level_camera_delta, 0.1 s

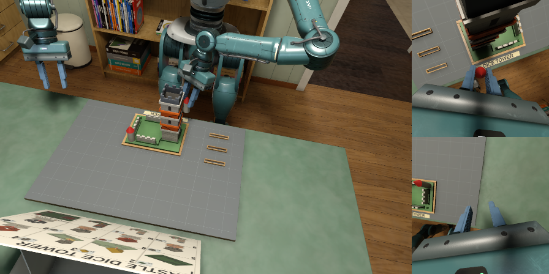R -393 564 627, 7 92 -38, -98 0 -18, 38. L 3 612 647, -23 94 -26, -75 0 66, 23. Base. Camera 1520, 8 77 63, 99 -10 0

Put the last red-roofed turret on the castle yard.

R500500500 L453494528500499500495 B500500500
